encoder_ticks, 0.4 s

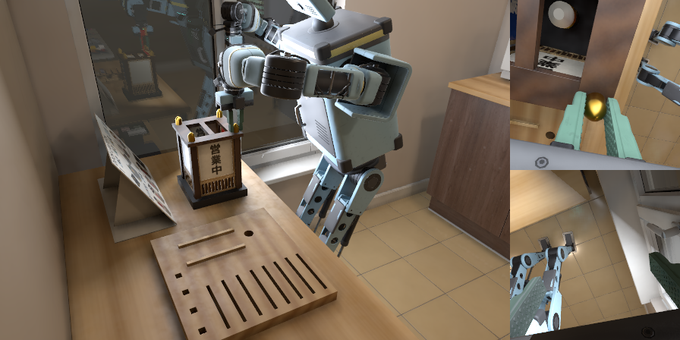R joints 107 93 -60 135 -67 111 -133, 259 -399 345, 0 0 -100, 0 -100 0, 110. L joints 123 24 -99 114 103 -82 6, 381 55 259, 0 0 -100, -99 -14 0, 21. Torso joints 478. Base. Camera 673 1187 757, -26 -83 -49, -95 31 -1
3261,3106,1369,3587,1281,3308,530,110,3443,2319,925,3342,3216,1114,2118,21,478,0,0,2048

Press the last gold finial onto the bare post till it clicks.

3261,3106,1369,3587,1281,3308,530,110,3444,2319,925,3342,3216,1113,2118,36,478,0,0,2048
